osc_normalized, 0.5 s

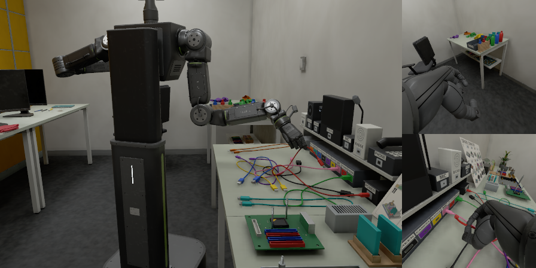R 8 -664 86, 20 -49 -85, -93 -37 0, 0, tips 15 33 90, 16 44 92, 6 38 53, -9 36 47, -18 35 43. L 423 301 262, 4 -50 -87, -100 -9 0, 20, tips 14 -17 91, 14 -62 91, 5 -36 62, -8 -34 55, -18 -33 50. Base. Camera -1170 -661 404, 92 33 -22, 33 -94 -1

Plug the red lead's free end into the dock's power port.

[0.230, 0.052, -0.022, -0.007, 0.004, 0.287, 0.99, 0.000, 0.000, 0.000, 0.000, 0.000, 0.000, 0.000, 0.000, 0.000, 0.000, 0.000, 0.000, 0.000, 0.000, 0.000, 0.000, 0.000, 0.000, 0.000, 0.000, 0.000, 0.51, 0.000, 0.000, 0.000, 0.000, 0.000, 0.000, 0.000, 0.000, 0.000, 0.000, 0.000, 0.000, 0.000, 0.000, 0.000, 0.000, 0.000, 0.000]
